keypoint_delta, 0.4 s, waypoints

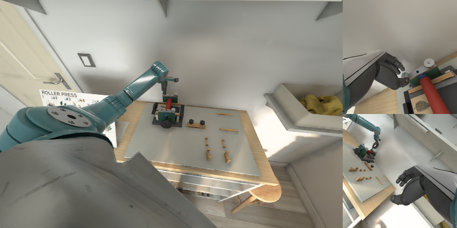R 499 339 45, -11 88 45, -21 -47 86, 40, tips 15 19 125, 24 74 126, 6 74 125. L -49 454 632, -1 100 1, 6 1 -100, 25, tips 22 -27 124, 25 -66 125, 5 -67 124. Base. Head 41 47. Camera 1503, 0 73 68, 100 0 0

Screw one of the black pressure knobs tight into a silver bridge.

R500500500501502496499498503t500500500i500500500m500500500 L500482500501500496500500505t494501501i499499500m501499500 B500500500 E499500
